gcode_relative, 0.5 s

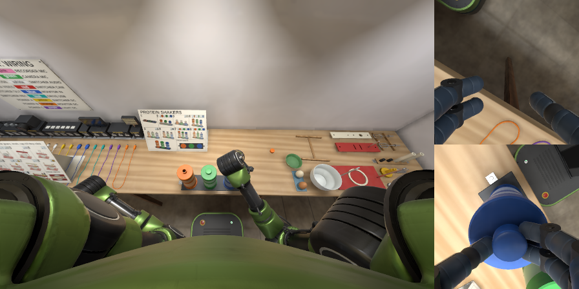R 356 -83 225, -3 -2 -100, -88 47 2, 20, tips 0 -18 143, 12 20 146, -12 19 145. L 190 520 169, 0 0 -100, -48 88 0, 43, tips 0 31 145, 12 -30 147, -12 -30 146. Base. Camera 99 1 924, 51 0 -86, 0 -100 0

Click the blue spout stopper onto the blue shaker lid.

T1 G91 G1 X-0.4 Y0.1 Z-2.7 A0.0 B0.0 C0.0 S25.6
T1 M100 (thumb) 0.0 -34.1 16.8
T1 M100 (index) 0.0 30.7 12.4
T1 M100 (middle) 0.0 28.6 11.3
T2 G91 G1 X-0.3 Y0.0 Z0.1 A0.0 B0.0 C0.0 S43.2
